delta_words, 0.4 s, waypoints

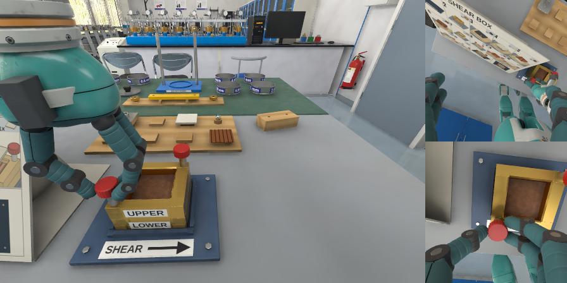R -129 161 154, 1 100 1, 98 -1 19, 20, tips 0 -19 146, 12 19 147, -12 17 147. L -353 -168 183, 0 100 0, 91 0 42, 126, tips 0 75 145, 12 -74 147, -12 -74 147. Base. Head -25 33. Camera 258, 0 54 84, 100 0 0

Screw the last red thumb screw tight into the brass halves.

R away 1 cw 17 close 17t500507497i500493498m500495498 L right 0 B500500500
